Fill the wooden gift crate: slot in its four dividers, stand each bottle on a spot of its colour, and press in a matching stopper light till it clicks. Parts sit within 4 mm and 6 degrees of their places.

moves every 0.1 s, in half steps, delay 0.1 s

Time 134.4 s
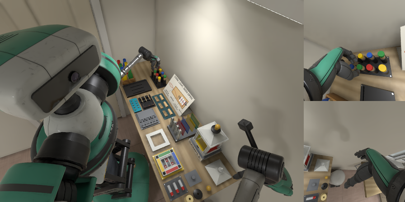C551 R584626277501600500600499499096t515488623i521606624m504606625r487607622l472604602e500580215 L507691485500600500441500419027t515474624i524432625m506432626r490460566l478461560e434662407

L501528498
L498524499t500497500i500503500m500503500
L500518500t500495500i500505500m500505500
L500512500t500495500i500505500m500506500
Lt500495500i500505500m500506500
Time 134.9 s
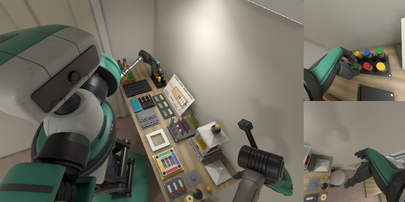C551 R584626277501600500600499499096t515488623i521606624m504606625r487607622l472604602e500580215 L507698485500600499441499419021t515471624i524436625m506435626r490460566l478461560e434663405

Lt500496500i500505500m500506500
Lt500501500i500503500m500500499
Lt500494498i500503499m500503498
L500496500t501486496i499505498m500506497r500500497l501500497
L500470500t501483495i499505498m499507497
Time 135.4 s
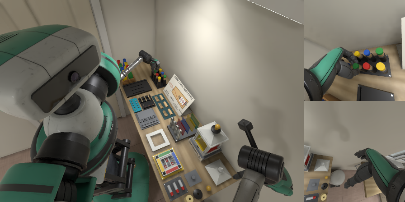C551 R584626277501600500600499499096t515488623i521606624m504606625r487607622l472604602e500580215 L507698485500600499441499419016t515469624i524439625m507439625r490460565l479461559e435663405

L500436500t501488496i499504498m499506498r500500497
L498416499t501488497i499506498r500500497l501500498
L496410500m500507498r500500497l501500498
L481420503t501488496i499507498l500500498
L463434506t501487496m500507497r500500497l500500498
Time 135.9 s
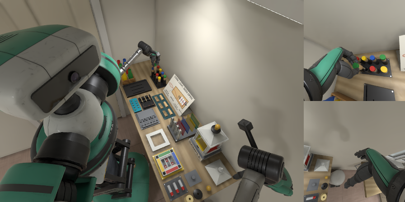C551 R584626277501600500600499499096t515488623i521606624m504606625r487607622l472604602e500580215 L505677485500600500441500419014t515468624i524439625m506439626r490460561l479461555e435660411

L435450510t501486496m500508497l500500498
L412460516t501486496i498507498r500499497l500499498
L397470519t501485495i498508497m500508496l500499498
L393478519t501484494m500509496
L391484518500498500500r499499499l500499499
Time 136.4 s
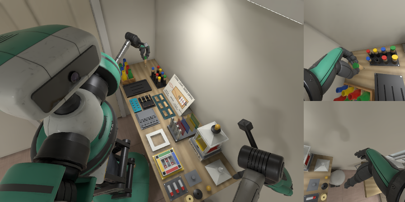C551 R584626277501600500600499499096t515488623i521606624m504606625r487607622l472604602e500580215 L481667489501600499441500419014t515468624i524439625m506439625r491459557l479460552e426658409

L388488519l500499499
L388490519t501484495r499499499
L388490519
L390492520
L393496519r500498499
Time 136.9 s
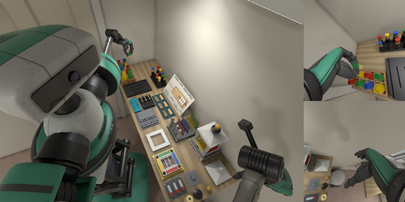C551 R584626277501600500600499499096t515488623i521606624m504606625r487607622l472604602e500580215 L451664495501600499441500419014t515468624i524439625m506439625r490458556l478459551e417656407

L410504515
L431508511
L461506506
hold
L500500500
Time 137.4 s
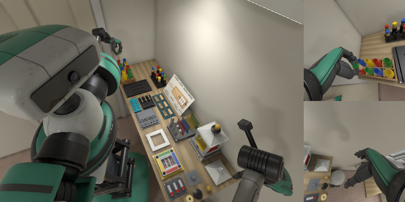C551 R584626277501600500600499499096t515488623i521606624m504606625r487607622l472604602e500580215 L435665498501600499441500419014t515468624i524439625m506439625r490457556l478459551e412654406

L502500501
L500500500502500501500
L500500500
hold
hold
L502516501499500502500
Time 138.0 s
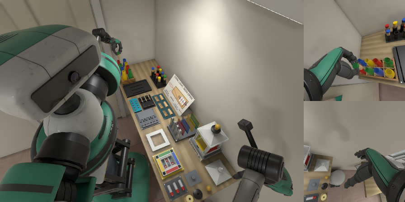C551 R584626277501600500600499499096t515488623i521606624m504606625r487607622l472604602e500580215 L436665498500600500441500419014t515468624i524439625m506439625r490457556l478459551e412655406

L502536501498500504500
L503550499
L503556499501500503500
L500552500
L498542499
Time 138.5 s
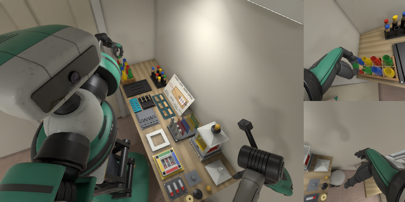C551 R584626277501600500600499499096t515488623i521606624m504606625r487607622l472604602e500580215 L436675498498600500441499419014t515468624i524439625m506439625r490457556l478459551e413657403

L498536499
L500532500t501487497i499506499m500506498
L500518500t500496499i500502499m500502499
L500506500t500501500i500499500m500499500
Lt500501500m500499500
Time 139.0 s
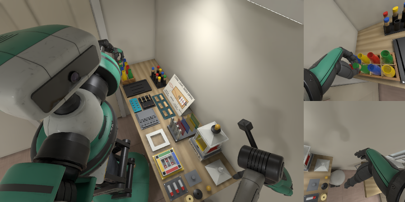C551 R584626277501600500600499499096t515488623i521606624m504606625r487607622l472604602e500580215 L436684498498600500441499419015t515469624i524439625m507439625r490457556l478459551e414659400

Lt500502500i500498500m500498500
Lt500502500i500497500m500498500
Lt500504500i500496500m500496500
Lt500503500m500496500r500501501l500500501
Li500497500m500496500r500502504l500500503
